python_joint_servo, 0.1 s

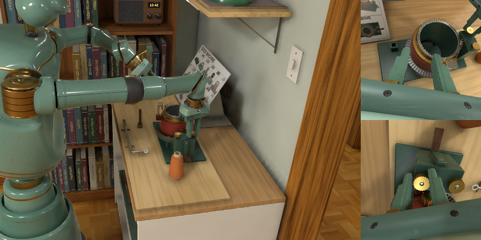R joints 97 -9 -108 26 134 -97 -49, 630 -33 132, -1 -2 -100, -92 -39 2, 24. L joints 85 60 -81 131 62 -72 -102, 528 179 241, 71 -28 -65, -37 -93 -1, 35. Torso joints 285. Base. Camera 283 -1269 882, 20 85 -48, 98 -20 6
right.servo_j([1.685, -0.164, -1.888, 0.447, 2.334, -1.696, -0.862])
right.gripper.move(0.024)
left.servo_j([1.485, 1.051, -1.406, 2.278, 1.085, -1.254, -1.786])
left.gripper.move(0.035)
torso.move(0.285)
base.move(0.000, 0.000, 0.000)

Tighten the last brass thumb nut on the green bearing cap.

right.servo_j([1.684, -0.201, -1.931, 0.382, 2.388, -1.679, -0.439])
right.gripper.move(0.000)
left.servo_j([1.482, 1.054, -1.406, 2.271, 1.085, -1.242, -1.796])
base.move(0.000, 0.000, 0.001)
